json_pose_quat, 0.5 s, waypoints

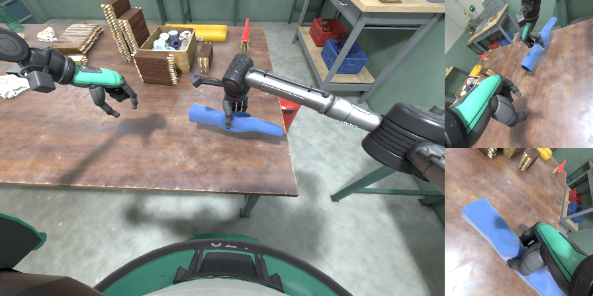R 517 8 91, -23 0 -97, 97 -1 -23, 29, tips 20 17 125, 19 63 127, 4 59 127, -13 56 122, -28 52 109. L 444 304 194, -1 0 -100, -70 72 0, 20, tips 15 -22 124, 16 -72 125, 6 -43 74, -10 -41 66, -21 -39 60. Base. Head 4 52. Camera 110 5 527, 55 4 -83, 6 -100 -1
{"right": {"position": [0.517, 0.008, 0.091], "rotation": [0.080, -0.704, -0.701, 0.083], "gripper": 0.029, "thumb": [0.020, 0.017, 0.125], "index": [0.019, 0.063, 0.127], "middle": [0.004, 0.059, 0.127], "ring": [-0.013, 0.056, 0.122], "little": [-0.028, 0.052, 0.109]}, "left": {"position": [0.444, 0.304, 0.194], "rotation": [0.005, 0.375, -0.927, 0.001], "gripper": 0.020, "thumb": [0.015, -0.022, 0.124], "index": [0.016, -0.072, 0.125], "middle": [0.006, -0.043, 0.074], "ring": [-0.010, -0.041, 0.066], "little": [-0.021, -0.039, 0.060]}, "base": [0.000, 0.000, 0.000], "head": [0.064, 0.903]}

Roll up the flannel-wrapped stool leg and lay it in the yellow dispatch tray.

{"right": {"position": [0.548, -0.042, 0.148], "rotation": [0.202, -0.686, -0.671, 0.198], "gripper": 0.014, "thumb": [0.018, 0.053, 0.115], "index": [0.020, 0.041, 0.119], "middle": [0.005, 0.046, 0.121], "ring": [-0.012, 0.051, 0.120]}, "left": {"index": [0.015, -0.071, 0.125], "middle": [0.006, -0.044, 0.074], "little": [-0.021, -0.040, 0.058]}, "base": [0.000, 0.000, 0.001]}
